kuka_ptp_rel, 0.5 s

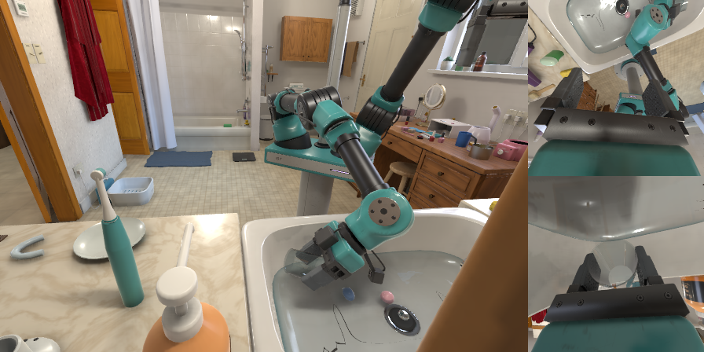R joints -35 88 47 -62 79 126, 759 156 815, 33 -61 -72, 88 47 1, 56. L joints -5 27 69 -20 86 6, 647 368 1214, 0 0 -100, 0 -100 0, 94. Camera 1130 218 1199, -82 -38 -44, -44 90 4

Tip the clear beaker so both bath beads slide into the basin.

R: PTP_REL {A1 0.79, A2 -10.57, A3 7.21, A4 10.01, A5 -8.37, A6 3.92}
R: GRIP(51.1)
